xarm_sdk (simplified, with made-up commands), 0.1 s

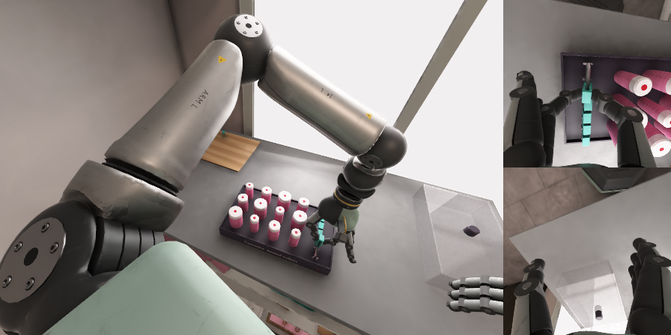R 453 -254 149, 0 0 -100, 0 100 0, 126, tips 0 -75 145, 23 74 147, 0 74 147, -23 74 147. L 436 74 75, -21 4 -98, -28 95 10, 8, tips 0 13 144, 23 -85 143, 0 -12 146, -23 -78 145. Base. Head 40 44. Camera 118 52 589, 55 47 -69, 65 -76 0
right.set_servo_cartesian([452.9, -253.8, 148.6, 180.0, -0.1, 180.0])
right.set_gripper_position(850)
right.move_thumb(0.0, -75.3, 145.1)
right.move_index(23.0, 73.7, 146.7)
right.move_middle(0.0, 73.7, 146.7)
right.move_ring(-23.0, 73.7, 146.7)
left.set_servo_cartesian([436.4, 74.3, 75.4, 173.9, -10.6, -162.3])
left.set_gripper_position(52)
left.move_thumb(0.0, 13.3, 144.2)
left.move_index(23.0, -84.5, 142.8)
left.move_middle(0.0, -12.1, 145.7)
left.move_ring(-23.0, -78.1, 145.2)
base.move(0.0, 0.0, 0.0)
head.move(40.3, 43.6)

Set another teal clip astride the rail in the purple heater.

right.set_servo_cartesian([452.8, -253.6, 148.7, 180.0, -0.1, 180.0])
left.set_servo_cartesian([436.3, 75.2, 70.7, 174.2, -8.9, -162.3])
left.set_gripper_position(0)
left.move_thumb(0.0, 0.1, 138.2)
left.move_index(23.0, -89.2, 140.0)
left.move_middle(0.0, 8.1, 135.7)
left.move_ring(-23.0, -78.5, 145.0)
